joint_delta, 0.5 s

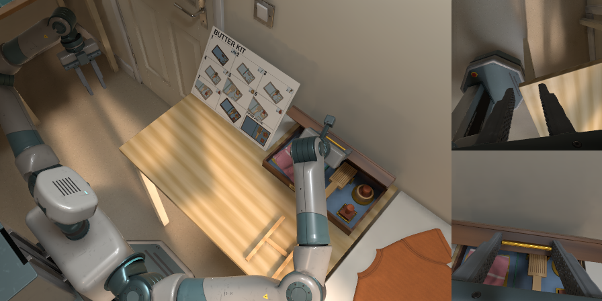R joints 118 49 -91 92 -103 75 -136, 772 -338 253, 73 0 -69, 0 -100 0, 80. L joints 152 74 -115 107 -49 110 -57, 396 424 211, -4 -26 -97, 99 -17 0, 40. Torso joints 453. Base. Camera 98 -557 1259, 36 38 -85, 71 -71 -2

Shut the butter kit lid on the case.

R459635474785374475673490 L500499500499500500500500 T499 B500500500
